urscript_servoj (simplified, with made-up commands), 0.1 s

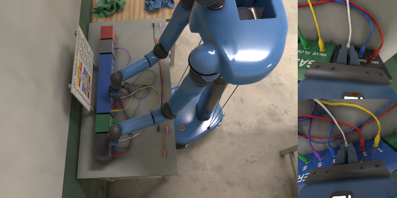R joints -31 26 69 -1 -82 32, 565 77 902, 21 11 -97, 0 99 12, 11. L joints 19 18 82 4 -89 -19, 566 370 900, 20 0 -98, 1 100 0, 12. Torso joints 771. Base. Camera 275 701 2343, 4 -38 -92, -100 4 -6
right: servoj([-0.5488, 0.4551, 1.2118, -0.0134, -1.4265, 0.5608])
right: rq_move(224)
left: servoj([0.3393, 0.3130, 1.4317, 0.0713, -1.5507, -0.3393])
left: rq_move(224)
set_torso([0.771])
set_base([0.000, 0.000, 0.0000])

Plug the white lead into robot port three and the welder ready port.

right: servoj([-0.5494, 0.4535, 1.2127, -0.0114, -1.4307, 0.5604])
right: rq_move(183)
left: servoj([0.3401, 0.3116, 1.4314, 0.0722, -1.5546, -0.3424])
left: rq_move(183)
set_base([0.000, 0.000, 0.0003])
